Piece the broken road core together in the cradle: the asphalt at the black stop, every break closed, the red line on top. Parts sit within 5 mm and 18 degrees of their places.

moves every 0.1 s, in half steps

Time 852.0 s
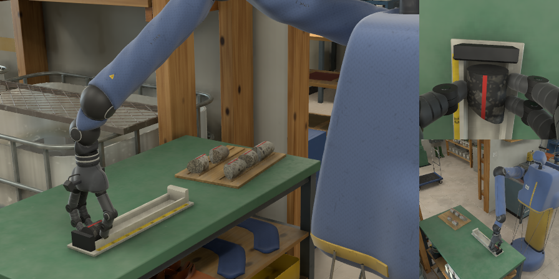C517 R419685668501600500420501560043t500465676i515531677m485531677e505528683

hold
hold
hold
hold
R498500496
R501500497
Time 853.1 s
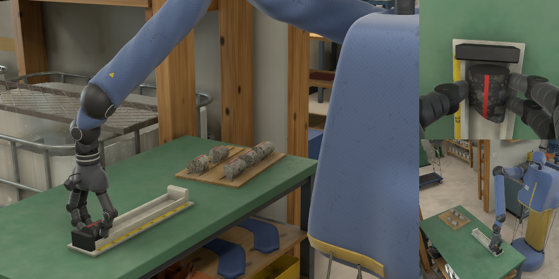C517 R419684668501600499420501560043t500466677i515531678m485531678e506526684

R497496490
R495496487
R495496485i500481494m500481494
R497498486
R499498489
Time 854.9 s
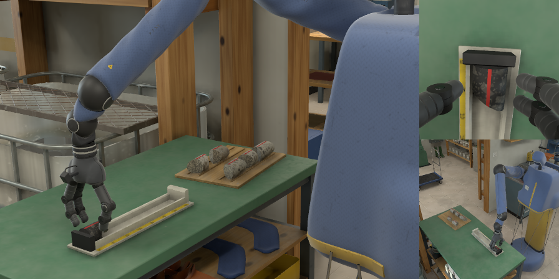C517 R418677665501600500420501560065t500456677i515543678m485543678e508521682

R532438537500510500500
R551456562499526498500
R567474583499548498500
R577488595499566498500
R583494602500578500500
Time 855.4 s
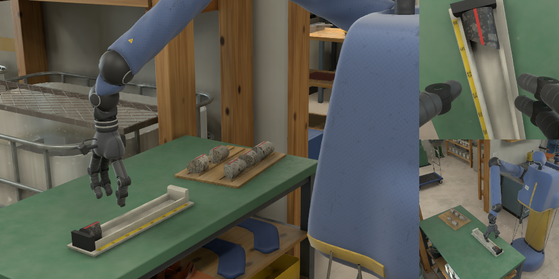C517 R432666684501600499444501583067t500455677i515544678m485544678e521512700

R584498599502582499500
R583498597501582497500
R582498595501582497500
R582498600502582499500e580516592
R582498600502582499500e581516585
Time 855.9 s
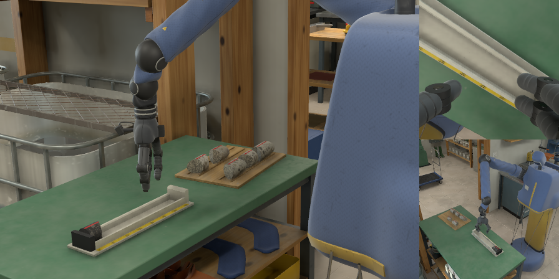C517 R454666712500600499519501598067t500455677i515544678m485544678e544514729

R582498600501584497500e583520579
R581498598501584497500e585524576
R582498600502582499500e589524569
R582498600502582499500e588526563
R584498599501584497500e588528559
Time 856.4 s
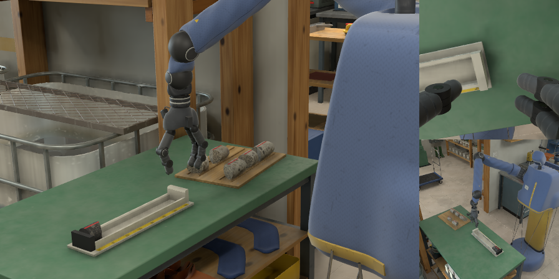C517 R476666740499600499583501555067t500455677i515544678m485544678e569519749

R581498598501582497500e587528552
R581498598502582499500e587530548
R581498598502582499500e584532543
R581498598501584497500
R575502592501574497500e581550540
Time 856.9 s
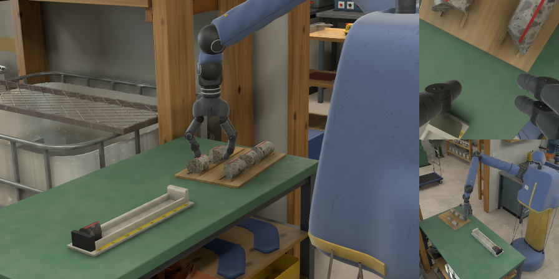C517 R498666768500600499598500480067t500455677i515544678m485544678e595526762

R566506581502556499500e581578544
R556512566502538499500e573590542
R548518554502522499500e551578530
R531518536502510499500e526548516
R515516517502504499500e504526507
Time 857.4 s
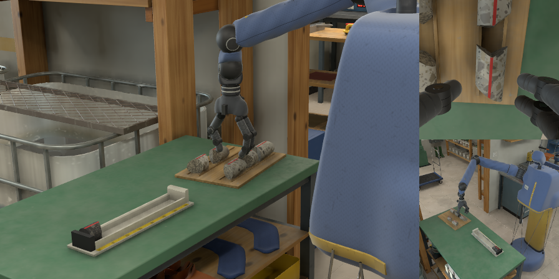C517 R512671786500600499586500449067t500454677i515544678m485544678e613543771

R504510503
hold
hold
hold
hold
hold
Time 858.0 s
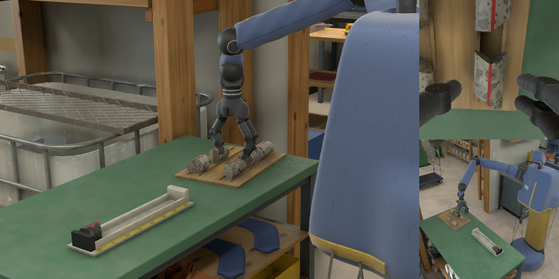C517 R513672787500600500586500449067t500454677i515544678m485544678e613544772

R498496496
hold
hold
R500498496t500501500i500499500m500499500
R500504496t500502500i500498500m500498500
R500510496t500510499i500492499m500492499
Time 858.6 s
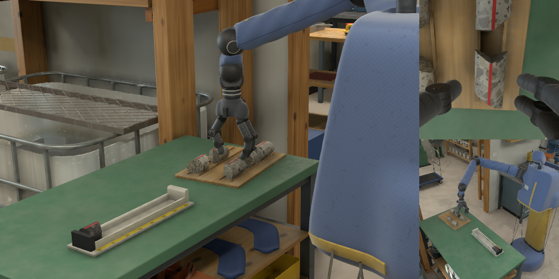C517 R512673786500600500586500449066t500455677i515543678m485544678e613544772

R499522494500498500500t500503499i500498499m500498499
R499532494t500512498i500490499m500490499e490540507
R500534496t500498500i500501500m500500501e498550510
R501530497t500497501m500501501e497544508
R501522497
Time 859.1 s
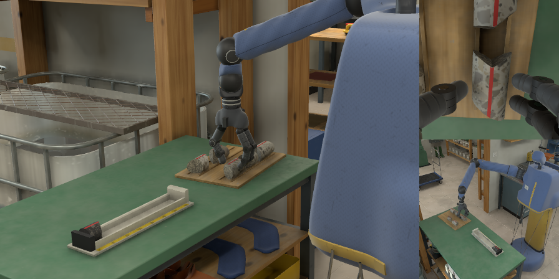C517 R512681786500600500586500449054t500461676i515538678m485538678e612552773

R501516497
hold
hold
R500496496
hold
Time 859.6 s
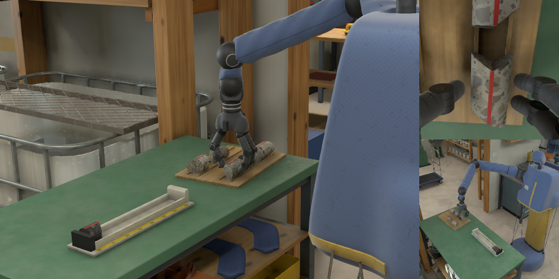C517 R512684786500600500586500449058t500459677i515539678m485539678e612554773

Rt500504500i500497501m500495500
Rt500505500i500496501m500494500
Rt500505500i500495500
Rt500505500i500495500m500494500
Rt500505500i500494500m500499500
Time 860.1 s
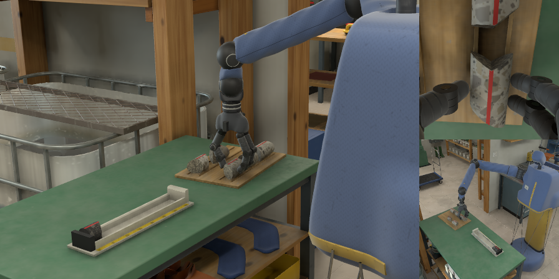C517 R512684786500600500586500449047t500465677i515535678m485534679e612554773

Rt500505500i500495500
Rt500504499i500497499m500495499
Rt500513496i500490497m500486497
Rt500522492i500482494m500480494
Rt500524491i500481494m500479493
Rt500524492i500480495m500478494
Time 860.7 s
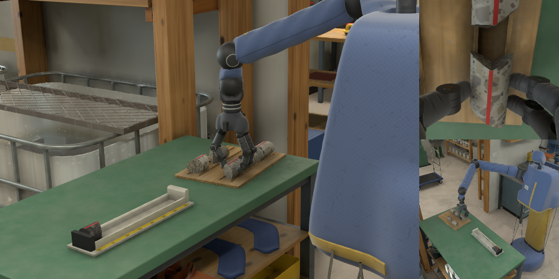C517 R512684786500600500586500449042t500468676i515532678m485532678e612554773

R499486498
R499472498
R501448497
R499426494
R487420479
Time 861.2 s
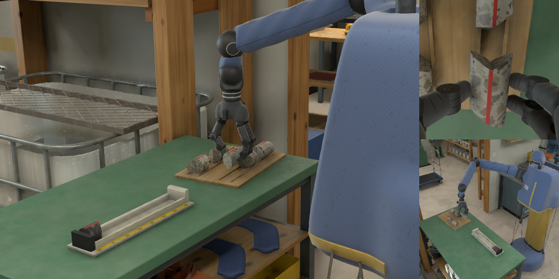C517 R512672785499600500586501449042t500468676i515532678m485532678e614550773

R471428461e475466490
R450448436e452474489
R434466417501502497500e436484488
R425484401e421496486
R421492396500502500500e418498483
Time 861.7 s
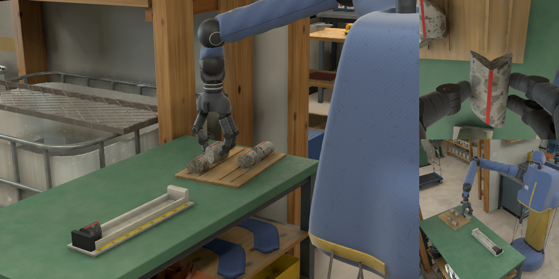C517 R496663765500600501586500449042t500468676i515532678m485532678e601543769

R420494395498504501500e414504481
R419494393e410508478
R419496393500504500500e405506472
R419496393e402504466
R416494392500502500500e406508465
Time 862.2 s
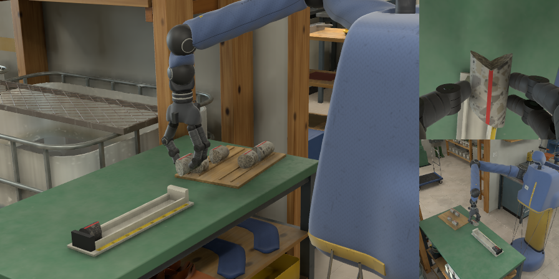C517 R474663737501600501584500446042t500468676i515532678m485532678e577543762

R417494394498504501500e406510460
R418496391e402510453
R419496393501502502500e401494442
R419496393501504502500e403478432
R417494394e404488430
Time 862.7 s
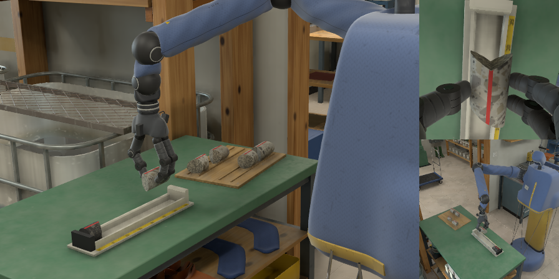C517 R452663708501600500582500443042t500468676i515532678m485532678e550541747

R418496396e408510432
R422500398500504500500e414514431
R431504407
R440506421501502502500
R451512433
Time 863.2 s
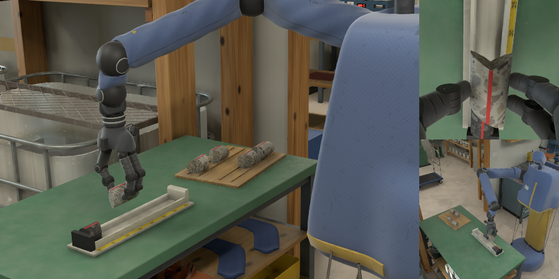C517 R433665684501600500581499441042t500468676i515532678m485532678e528543728

R462518447
R477520467
R489518483
hold
R501498497
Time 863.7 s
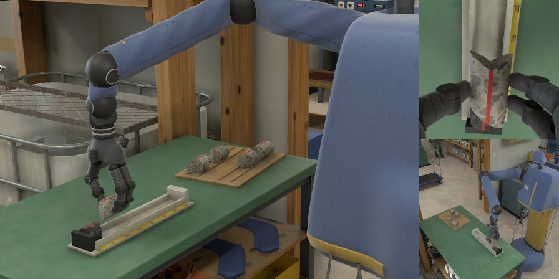C517 R429670678501600500581500441042t500468676i515532678m485532678e521548722

hold
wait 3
R501498497
hold
hold
hold
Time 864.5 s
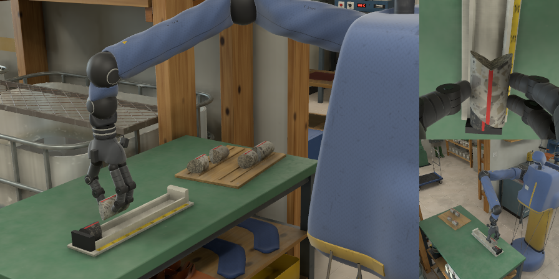C517 R429670678500600500581500441042t500468676i515532678m485532678e521548723

R499506498
R496516500
R496530500497500499500
R497538499
R500534500
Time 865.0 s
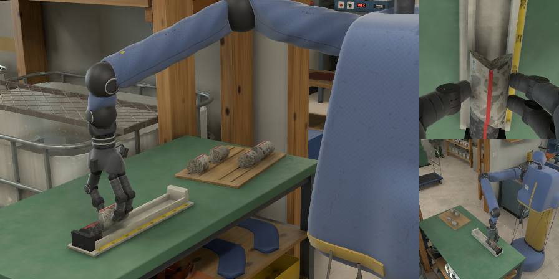C517 R428678678501600499581499441042t500468676i515532678m485532678e520553723

R499526498e489518492
R500522496
R499518494
R499510494
R496502493
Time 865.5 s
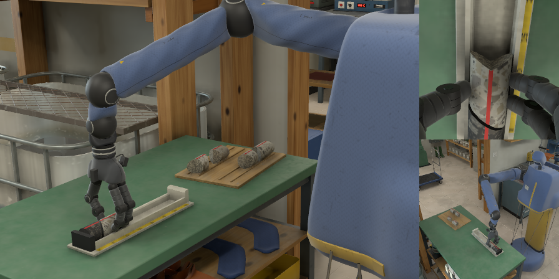C517 R427684678501600499581499441042t500468676i515532678m485532678e519556722

hold
R499496494
hold
hold
Rt500518495i500485496m500484496
Rt500506499i500495499m500494499
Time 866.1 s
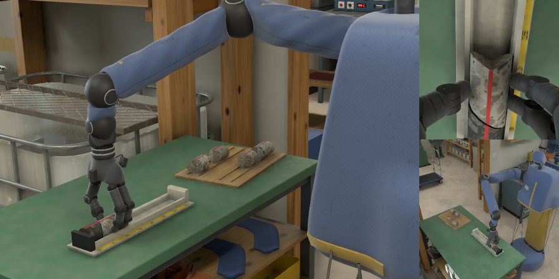C517 R427684677501600499581499441042t500468676i515532678m485532678e518556721

R501494497t500499500i500501500m500501500
R501492497t500498500i500502500m500502500
R501484497t500497500i500503500m500503500
R499474498t500496500i500504500m500504500
R500454500t500490500i500510500m500510500
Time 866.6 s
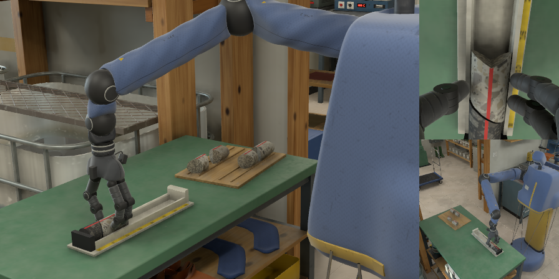C517 R427681677501600499581499441049t500464677i515536678m485536679e519555722

R504438503
R514436524
R528446551t500497500
R541462578499500498500m500501499e550472546
R551478597e558478553
